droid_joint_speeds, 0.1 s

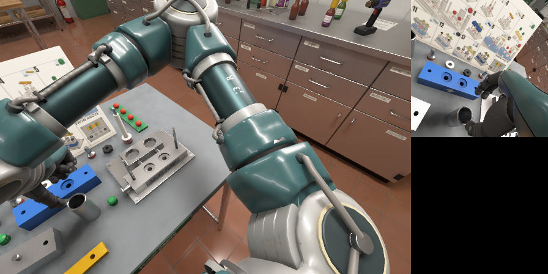R joints 109 24 -96 124 72 -97 115, 441 20 993, -1 1 -100, 96 -28 -1, 48, tips 15 16 124, 24 79 125, 6 79 125, -10 40 65, -22 39 59. Torso joints 629. Base. Head -47 49. Camera 107 -59 1348, 45 -48 -75, -73 -69 0

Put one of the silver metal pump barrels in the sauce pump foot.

[-0.01, -0.02, 0.00, -0.01, -0.01, 0.00, 0.01, 0.44, 0.000, 0.000, 0.000, 0.000, 0.000, 0.000, 0.000, 0.000, 0.000, 0.000, 0.000, 0.000, 0.000, 0.000, 0.000, 0.000, 0.000, 0.000, 0.00, 0.00, 0.00]
